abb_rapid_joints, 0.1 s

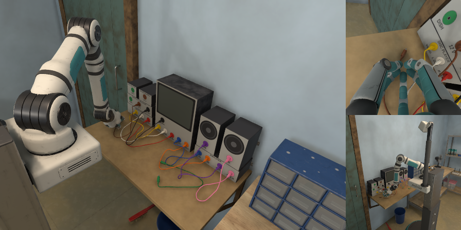R joints -37 59 118 1 -42 108, 515 344 55, 58 43 -69, 39 -89 -22, 16, tips 0 -16 147, 15 -5 147, 9 13 147, -9 13 147, -14 -5 147. Torso joints 894. Base. Camera -96 -623 853, 63 55 -55, 69 -72 7
MoveAbsJ [-37.4,58.7,117.5,1.2,-42.5,107.9], vmax, fine, tool0;
g_MoveTo 15.6;
Set_thumb [0.0,-15.9,146.8];
Set_index [14.8,-4.8,146.6];
Set_middle [9.0,12.6,146.8];
Set_ring [-9.4,12.8,146.7];
Set_little [-14.3,-4.7,146.5];
Set_torso [894.4];
Set_base [0.0,0.0,0.0];

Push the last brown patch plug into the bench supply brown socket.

MoveAbsJ [-37.5,59.3,115.0,1.5,-40.6,107.8], vmax, fine, tool0;
g_MoveTo 15.5;
Set_thumb [0.0,-16.0,146.9];
Set_index [14.7,-5.0,146.2];
Set_middle [9.5,12.3,147.1];
Set_ring [-9.3,12.9,146.8];
Set_little [-14.6,-4.7,146.7];
Set_base [0.1,0.0,0.0];
